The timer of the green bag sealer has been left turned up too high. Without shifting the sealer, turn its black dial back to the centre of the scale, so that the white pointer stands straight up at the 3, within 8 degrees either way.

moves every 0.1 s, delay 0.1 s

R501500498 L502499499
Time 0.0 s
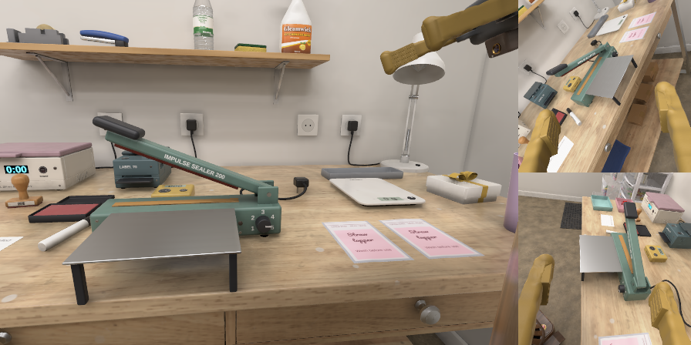C514 R539488337408539505509508599100e548414304 L425495269557534575568532434100e410439160 E448513

R502497499 L501497499
R502490499e488493503 L501490498e495495515
R502480499e488484503 L501481498e495486514
R502472499e488476502 L501472498e496478514
R502468499e487474500 L501467499e497475514
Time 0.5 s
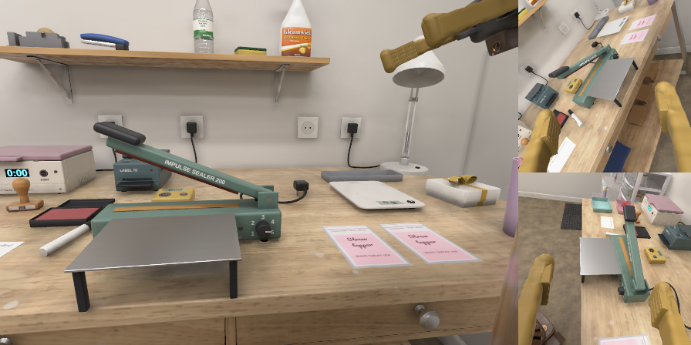C514 R539487337408539505509508599100e548415303 L424495269557534575568532434100e410440160 E448513

R502470499e488475501 L502469499e496476514
R502471499e488476503 L502471499e496477515
R502476499e489478506 L501476498e494480516
R502483499e490482509 L501483499e492485516
hold
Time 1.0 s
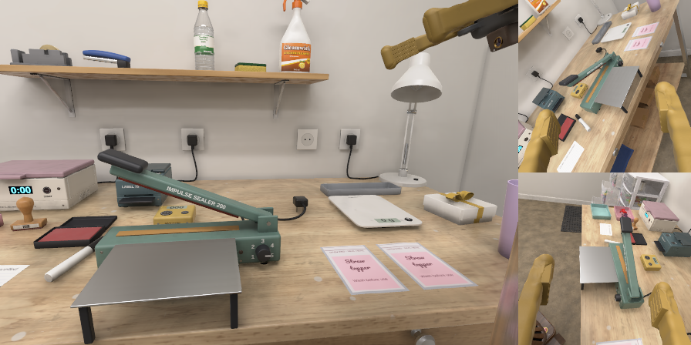C514 R539487337408539505509508599100e548413303 L425495269556534575568532434100e410439159 E448513

hold
hold
hold
R503499499
hold
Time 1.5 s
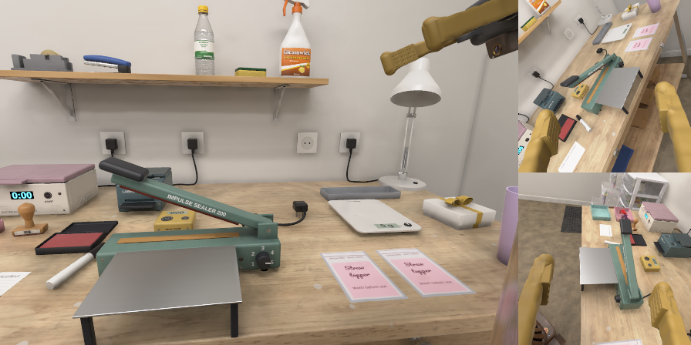C514 R539488337408539505509508599100e548414304 L425496269557534575568532434100e410440160 E448513

E530500
hold
L501499498
hold
hold
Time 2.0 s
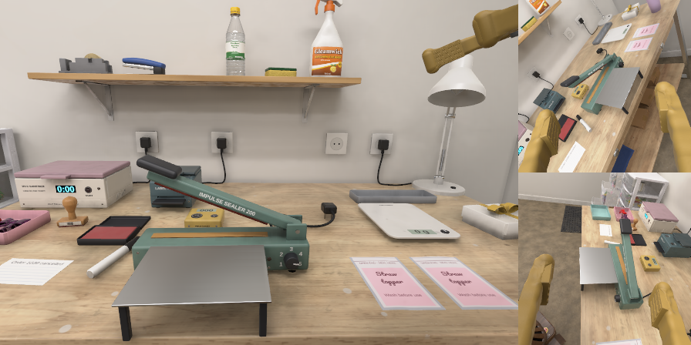C514 R550488332409539515519508598100e556414298 L429496276564534569561532428100e403439169 E454513

hold
R502509499499500503500
R502520499497500507495
R503535500494499512500
R504546500492499515491
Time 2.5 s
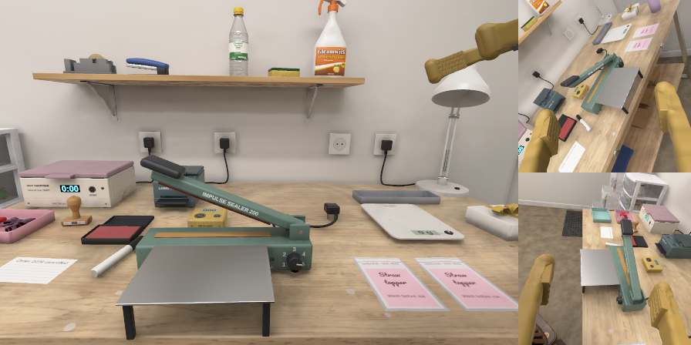C514 R551494332407533513519513597095e562417304 L429496277564534569561532427100e403439169 E454513

R504555500490499517500e543551548
R504561500489499518493
R503563501488498518500
R502564503487497518492
R500564504485496516500
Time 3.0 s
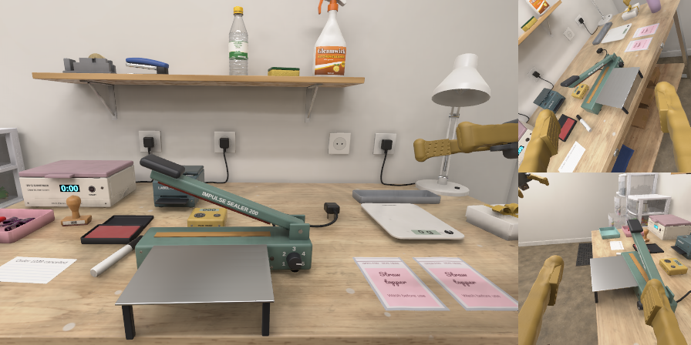C514 R551520333401508507509534594075e585444322 L429495277564534569561532427100e403439169 E454513

R495564506484496514489
R487562507482495509500
R478558509482495504487
R468550510482495496500
R461541509484495489500
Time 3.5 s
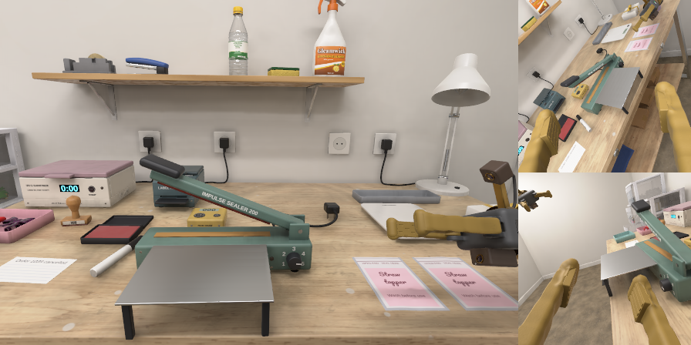C514 R544546337400495498496558582053e600474324 L429495277564534569561532427100e403439169 E454513

R458531508487496482500
R460523506490497478500
R465516504492498476500
R469513502494499476500e485481507
R474510501495500476500e484478506
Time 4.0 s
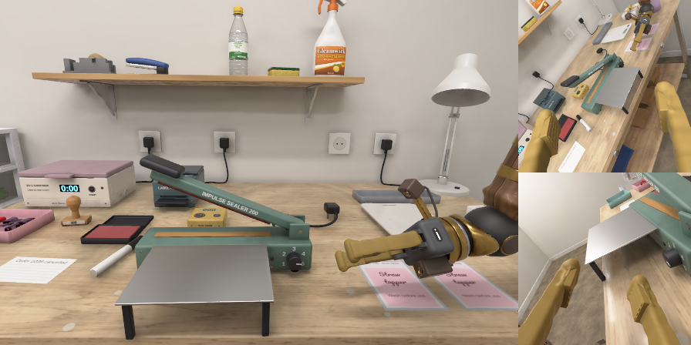C514 R527558340403524493512569571053e597472326 L429495277564534569561532427100e403439169 E454513

R479509501496501476500
R484508502497501476500
R488507502498502476500
R491506503499503476500
R494505503500504476500
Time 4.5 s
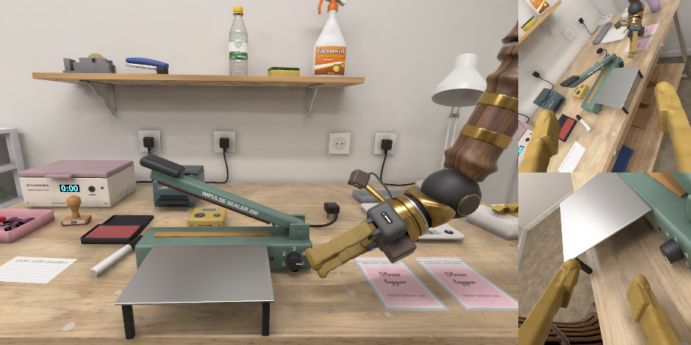C514 R519561342415553493535565568053e591462327 L429495277564534569561532427100e403439169 E454513

R498505503500505476500
R502504503501506476500
R505503503501506477500
R508501503502507477500
R511501502503508477500
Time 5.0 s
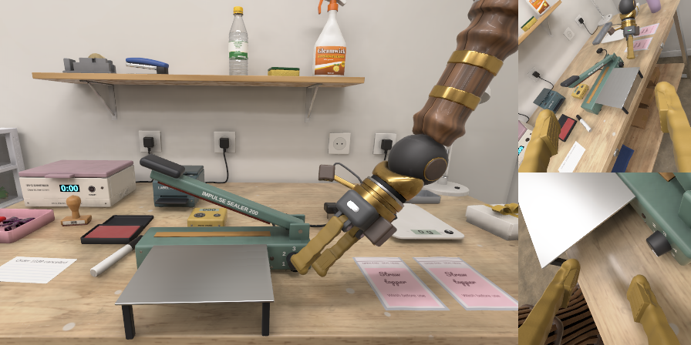C514 R518564344441581500562545564053e580449327 L429495277564534569561532427100e403439169 E454513

R513500502504509477500
R515500501504511478500
R516500501505512479500e500508505
R516500501507513481500e503515507
R516500501509514483500e497517510
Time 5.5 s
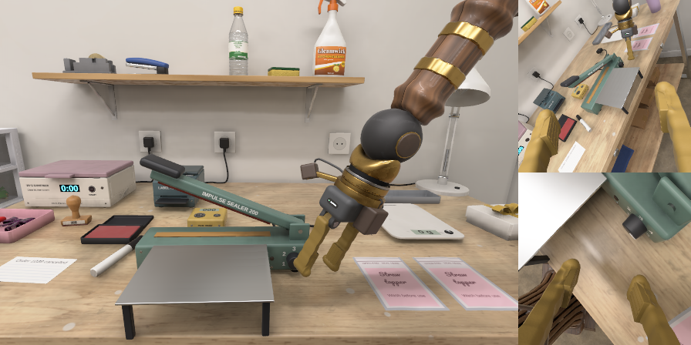C514 R522564345470595513582519554053e584450325 L429495277564534569561532427100e403439169 E454513

R515500501511517486500e496521512
R513501501513518490500e495525514
R510502502514519496500e499531513
R507504502515519501500e499535513
R504504502515518506500e501537511
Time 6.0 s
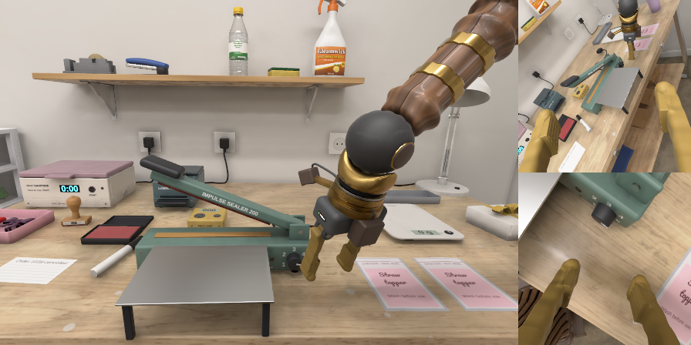C514 R526566346488593535595500533053e589461328 L429495277564534569561532427100e403439169 E454513

R501503502515516509500e501537510
R499501502515515512500
R498499502514513515500
R496498502514511517500e498527505
R495496501513510518500
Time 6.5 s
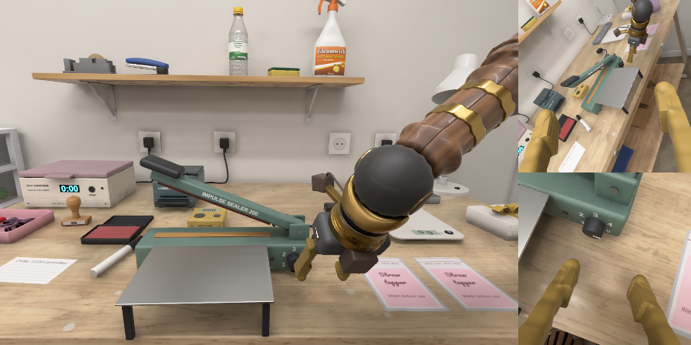C514 R523567347482580557598513512053e596479328 L429496277564534569561532427100e403439169 E454513

R494495501512509519500
R494493500511508519500
R495492500510506518500
R496492499509505515500
R498493499507503512500
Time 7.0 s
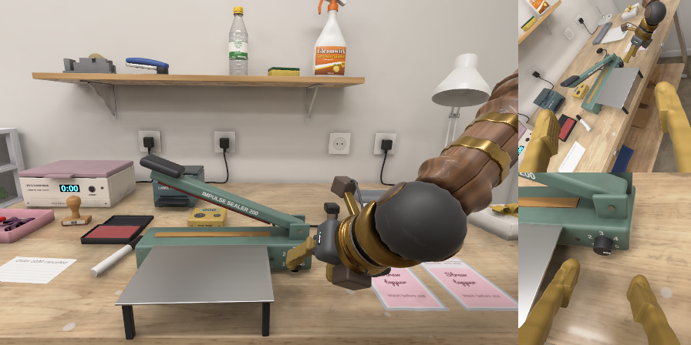C514 R519565348471565570593536505053e595484328 L429495277564534569561532427100e403439169 E454513

R499494499505502508500
R501496499503501505500
R502498499
hold
hold
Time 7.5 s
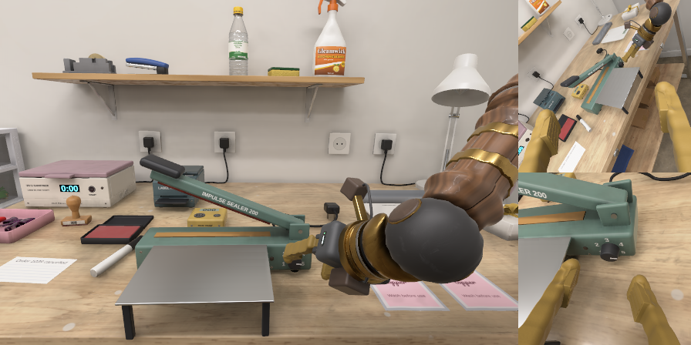C514 R518563347467558575589545505053e594486329 L429495277564534569561532427100e403439169 E454513

hold
hold
R504499499
R505499499
R505499499
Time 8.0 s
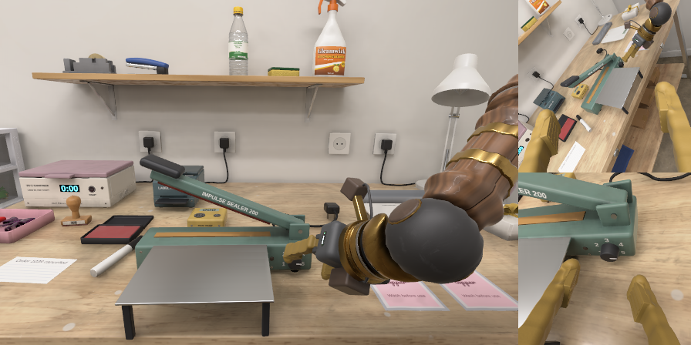C514 R519563347467558575589545505053e594486329 L429495277564534569561532427100e403439169 E454513

hold
hold
hold
R501503506499499504481
R499507512497498508500
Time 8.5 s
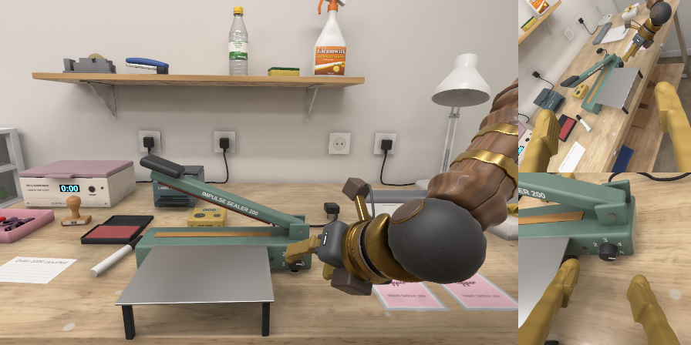C514 R519564348466558574589546505049e595486328 L429495277564534569561532427100e403439169 E454513

R497511519495497513500
R496513522494497515500
R495514521495497512500
R496513518496498507500
R496510513e473495517
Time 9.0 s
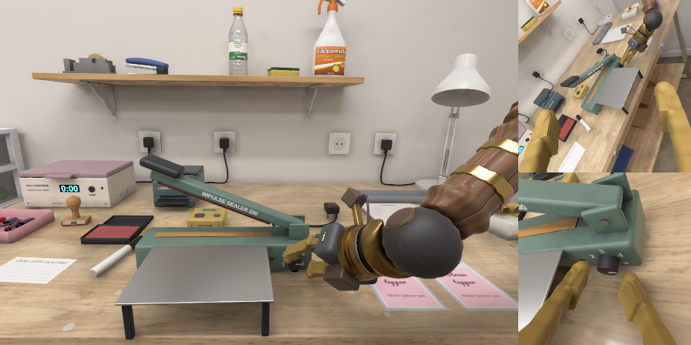C514 R516570357454556569579561504034e599488326 L429495277564534569561532427100e403439169 E454513

R498507508e475496516
R499504504e477498514
hold
hold
hold
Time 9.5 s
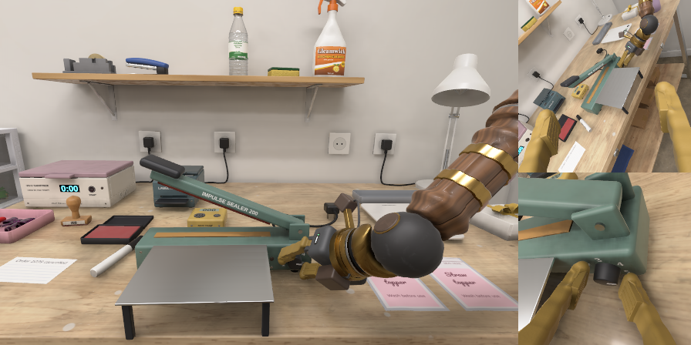C514 R514572359453556568579562504034e597488327 L429495277564534569561532427100e403439169 E454513

hold
R503499500500500500482
R502500500
hold
hold
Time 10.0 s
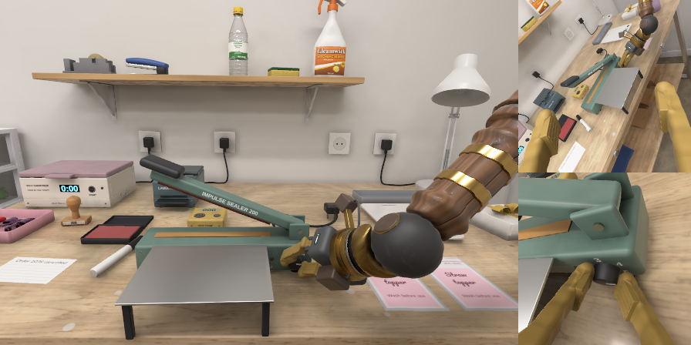C514 R514572359453556568579562504024e596488327 L429495277564534569561532427100e403439169 E454513

hold
hold
R502499500501500494500
R502500500501500487500
R502500500501500481500
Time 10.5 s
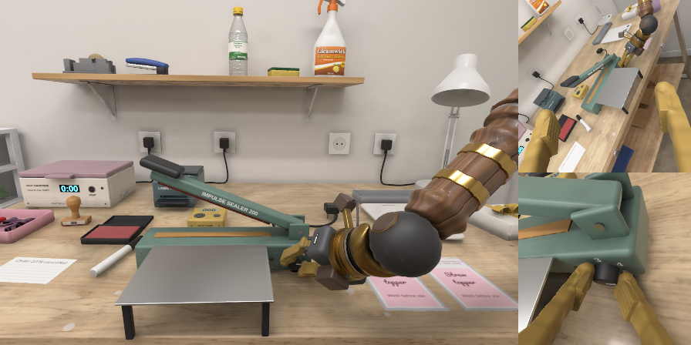C514 R515572359457558569582557504024e595487328 L429495277564534569561532427100e403439169 E454513

R503500500501499478500
R503500500501499476500
R503500500502499475500
R503500500502500475500
R503500500502500475500
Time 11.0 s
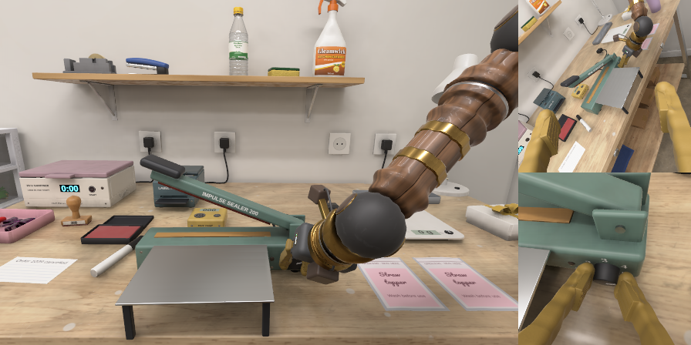C514 R515572359479569569597525505024e580480335 L429496277564534569561532427100e403439169 E454513

R503500500502499475500
R503500500502499476500
R503500500501499478500
R503500500501499480500
R503500500501499485500
